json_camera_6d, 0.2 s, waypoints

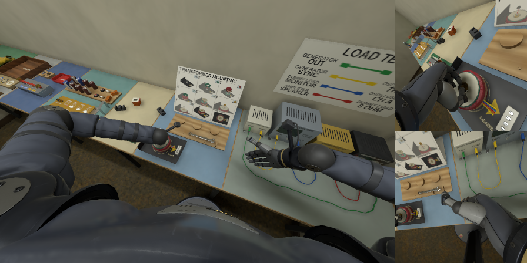R 196 109 531, -81 32 49, 49 -7 87, 30, tips 86 61 87, 21 106 124, 4 107 125, -13 107 121, -29 103 103. L -216 51 761, 0 54 84, 65 64 -41, 2, tips 18 -33 106, 18 -57 108, 6 -44 70, -10 -40 62, -21 -40 56. Base. Head 10 57. Camera 734, 0 -54 -84
{"right": {"position": [0.196, 0.109, 0.531], "rotation": [-0.309, -0.945, 0.104, 0.493, -0.065, 0.868], "gripper": 0.030, "thumb": [0.086, 0.061, 0.087], "index": [0.021, 0.106, 0.124], "middle": [0.004, 0.107, 0.125], "ring": [-0.013, 0.107, 0.121], "little": [-0.029, 0.103, 0.103]}, "left": {"position": [-0.216, 0.051, 0.761], "rotation": [0.763, -0.544, 0.349, 0.646, 0.641, -0.415], "gripper": 0.002, "thumb": [0.018, -0.033, 0.106], "index": [0.018, -0.057, 0.108], "middle": [0.006, -0.044, 0.070], "ring": [-0.010, -0.040, 0.062], "little": [-0.021, -0.040, 0.056]}, "base": [0.000, 0.000, 0.000], "head": [0.169, 1.004]}

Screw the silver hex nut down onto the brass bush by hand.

{"right": {"position": [0.196, 0.108, 0.531], "rotation": [-0.309, -0.945, 0.105, 0.493, -0.065, 0.867], "gripper": 0.030, "thumb": [0.086, 0.061, 0.087], "index": [0.021, 0.106, 0.124], "middle": [0.004, 0.107, 0.125], "ring": [-0.013, 0.107, 0.121], "little": [-0.028, 0.104, 0.102]}, "left": {"position": [-0.217, 0.050, 0.762], "rotation": [0.976, -0.183, 0.118, 0.217, 0.821, -0.528], "gripper": 0.000, "thumb": [0.018, -0.040, 0.103], "index": [0.019, -0.050, 0.104], "middle": [0.006, -0.044, 0.067], "ring": [-0.010, -0.040, 0.059], "little": [-0.020, -0.040, 0.054]}, "base": [0.000, 0.000, 0.000], "head": [0.168, 1.002]}
